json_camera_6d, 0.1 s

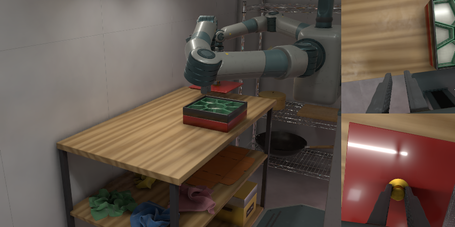R 262 -181 2149, 1 95 32, 52 -28 81, 26. L 144 -98 1539, 1 95 33, 53 -28 80, 26. Base. Camera 637, -1 -95 -33
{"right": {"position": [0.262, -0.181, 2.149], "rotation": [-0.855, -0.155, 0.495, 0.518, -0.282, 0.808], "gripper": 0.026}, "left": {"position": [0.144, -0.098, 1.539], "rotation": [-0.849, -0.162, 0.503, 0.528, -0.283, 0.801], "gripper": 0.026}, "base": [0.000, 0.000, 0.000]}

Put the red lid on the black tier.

{"right": {"position": [0.257, -0.199, 2.099], "rotation": [-0.856, -0.154, 0.494, 0.517, -0.283, 0.808], "gripper": 0.000}, "left": {"position": [0.144, -0.097, 1.538], "rotation": [-0.849, -0.162, 0.503, 0.528, -0.284, 0.801], "gripper": 0.026}, "base": [0.000, 0.000, 0.000]}
